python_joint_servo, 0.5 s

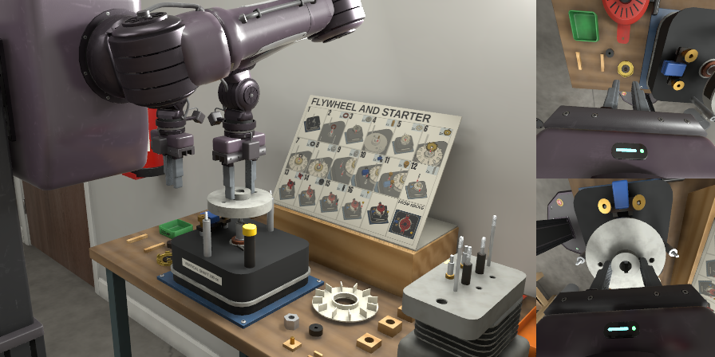R joints 104 13 -111 103 -70 10 89, 419 -5 222, -1 0 -100, 100 -1 -1, 47. L joints 108 49 -122 120 -69 1 -22, 400 206 199, 0 0 -100, -1 -100 0, 20. Torso joints 812. Base. Camera -332 -818 598, 68 66 -30, 70 -72 0
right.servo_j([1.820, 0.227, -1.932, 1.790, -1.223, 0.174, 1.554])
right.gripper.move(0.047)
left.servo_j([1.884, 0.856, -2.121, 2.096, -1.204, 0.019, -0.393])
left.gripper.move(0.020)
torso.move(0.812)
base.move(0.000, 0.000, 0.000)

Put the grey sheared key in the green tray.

right.servo_j([1.986, 0.533, -1.967, 2.033, -1.253, 0.239, 1.474])
right.gripper.move(0.038)
left.servo_j([1.814, 0.491, -1.994, 1.987, -1.212, 0.070, -0.118])
left.gripper.move(0.021)
torso.move(0.813)
